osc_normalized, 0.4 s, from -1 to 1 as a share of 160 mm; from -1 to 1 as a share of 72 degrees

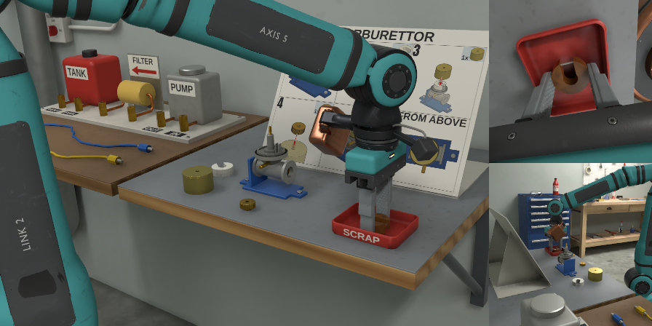R 507 -152 823, 0 0 -100, -99 -17 0, 42. Camera -188 -653 1231, 62 71 -34, 74 -67 -6

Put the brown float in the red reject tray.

[0.000, 0.001, -0.004, 0.000, 0.000, 0.000, 0.34]
